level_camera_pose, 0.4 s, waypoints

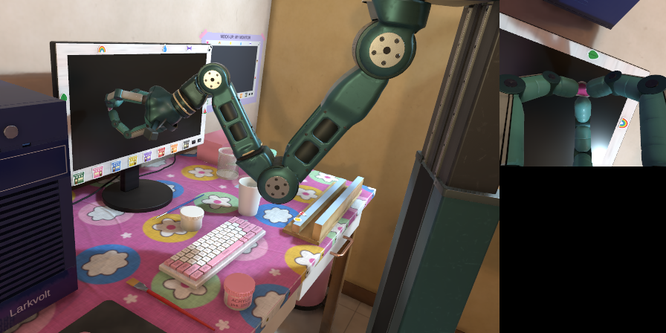R -287 213 824, -99 7 8, -6 -98 17, 12, tips 0 -14 137, 12 7 137, -13 8 137. Base. Camera 548, 4 36 93, 99 -11 0
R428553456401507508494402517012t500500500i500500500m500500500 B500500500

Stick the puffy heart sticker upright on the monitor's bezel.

R420535452405496532522419555000t500502498i498498499m504497497
